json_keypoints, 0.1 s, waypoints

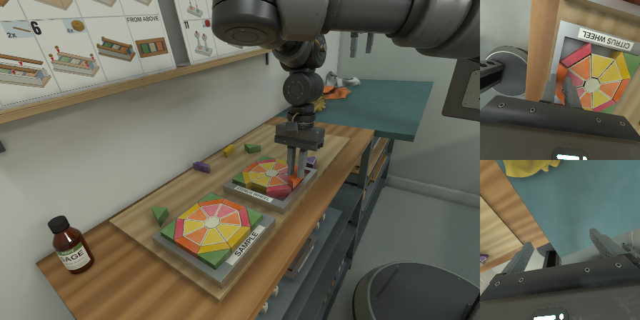R 545 -252 274, 0 0 -100, 0 -100 0, 110. L 352 387 73, -3 15 -99, 98 22 1, 16. Base. Camera -9 827 420, 71 -52 -47, -63 -77 -10
{"right": {"points": [545.5, -252.0, 394.3, 545.4, -187.0, 274.3, 545.4, -317.0, 274.3]}, "left": {"points": [355.1, 369.4, 191.3, 369.5, 391.2, 72.8, 334.0, 383.1, 72.5]}, "base": [0.0, 0.0, 0.000]}

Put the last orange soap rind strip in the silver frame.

{"right": {"points": [545.7, -252.6, 394.0, 545.6, -187.5, 274.1, 545.6, -317.5, 274.0]}, "left": {"points": [355.6, 368.3, 189.1, 368.5, 390.9, 70.7, 335.2, 383.3, 70.6]}}
